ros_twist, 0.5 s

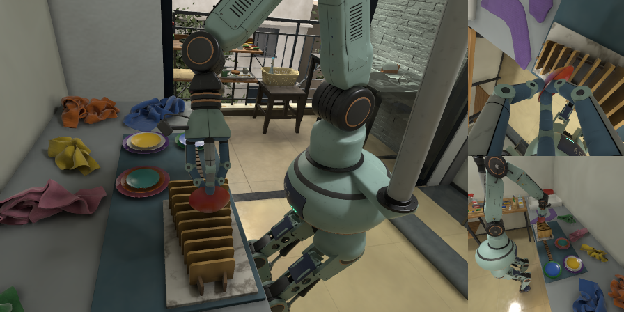R 352 195 196, 0 51 -86, -9 -86 -51, 0, tips 0 -11 146, 5 4 146, -5 3 145. Base. Camera 440 627 548, -24 -81 -53, -97 23 9

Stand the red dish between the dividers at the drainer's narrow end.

twist: {linear: {x: -0.002, y: 0.120, z: -0.023}, angular: {x: 0.28, y: -0.10, z: 0.10}}
gripper: {position: 0.009}
thumb: {thumb_x: 0.000, thumb_y: 0.000, thumb_z: 0.000}
index: {index_x: 0.000, index_y: 0.000, index_z: 0.000}
middle: {middle_x: 0.000, middle_y: 0.000, middle_z: 0.000}
cmd_vel: {linear: {x: 0.000, y: 0.000}, angular: {z: 0.000}}
